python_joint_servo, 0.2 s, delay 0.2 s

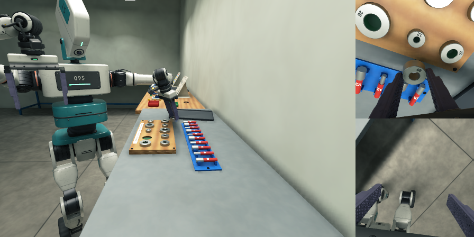R joints 120 37 -91 98 116 -103 64, 420 -160 226, 0 0 -100, 0 -100 0, 128. L joints 83 74 -74 117 -104 113 -52, 385 439 78, 0 35 -94, -100 0 0, 45. Torso joints 333. Base. Camera 1215 -134 367, -78 56 -29, 58 81 2
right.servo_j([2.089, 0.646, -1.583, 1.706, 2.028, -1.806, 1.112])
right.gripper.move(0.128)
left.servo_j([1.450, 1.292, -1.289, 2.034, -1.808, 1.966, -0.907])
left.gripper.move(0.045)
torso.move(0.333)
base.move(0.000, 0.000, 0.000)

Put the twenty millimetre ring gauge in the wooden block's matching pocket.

right.servo_j([2.091, 0.646, -1.581, 1.703, 2.031, -1.808, 1.110])
left.servo_j([1.668, 0.982, -1.540, 1.953, -1.689, 1.940, -0.643])
left.gripper.move(0.036)
torso.move(0.332)
